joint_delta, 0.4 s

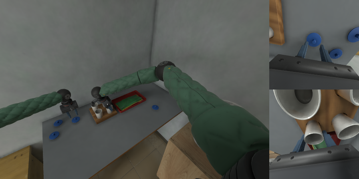R joints 87 22 -112 85 -104 82 -36, 847 -91 69, 7 -33 -94, 97 23 -1, 57. L joints 76 36 -94 83 80 -76 61, 878 199 64, 0 0 -100, -23 97 0, 41. Torso joints 853. Base. Camera 150 -32 743, 75 -31 -58, -38 -92 1

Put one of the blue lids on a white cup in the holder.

R499499500499500500500517 B500500500
